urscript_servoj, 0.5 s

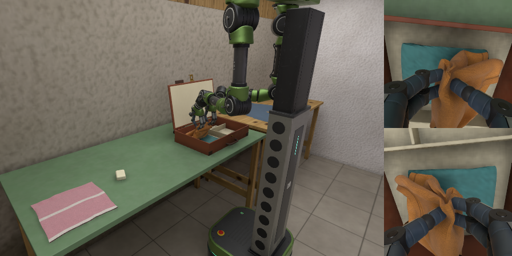R joints -30 -9 100 -19 -55 -143, 432 -39 133, 0 8 -100, -100 -1 0, 4, tips 0 -10 142, 12 11 145, -12 10 144. L joints -24 -11 102 -15 -53 -149, 432 76 132, 0 -8 -100, 100 1 0, 5, tips 0 10 143, 12 -12 145, -12 -12 145. Torso joints 820. Base. Camera -514 1168 665, 63 -69 -35, -73 -68 2
servoj([-0.5282, -0.1540, 1.7465, -0.3337, -0.9578, -2.4883]) # right
rq_move(248) # right
set_thumb([0.000, -0.010, 0.142]) # right
set_index([0.012, 0.011, 0.145]) # right
set_middle([-0.012, 0.010, 0.144]) # right
servoj([-0.4253, -0.1958, 1.7846, -0.2687, -0.9297, -2.5932]) # left
rq_move(244) # left
set_thumb([0.000, 0.010, 0.143]) # left
set_index([0.012, -0.012, 0.145]) # left
set_middle([-0.012, -0.012, 0.145]) # left
set_torso([0.820])
set_base([0.000, 0.000, 0.0000])

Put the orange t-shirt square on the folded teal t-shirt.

servoj([-0.5656, -0.2055, 1.6960, -0.3859, -0.8764, -2.3995]) # right
rq_move(255) # right
set_thumb([0.000, 0.013, 0.129]) # right
set_index([0.012, -0.009, 0.135]) # right
set_middle([-0.012, -0.008, 0.135]) # right
servoj([-0.4733, -0.2418, 1.7284, -0.3279, -0.8468, -2.4963]) # left
rq_move(255) # left
set_thumb([0.000, -0.013, 0.129]) # left
set_index([0.012, 0.009, 0.135]) # left
set_middle([-0.012, 0.008, 0.136]) # left
set_base([0.000, 0.000, 0.0001])
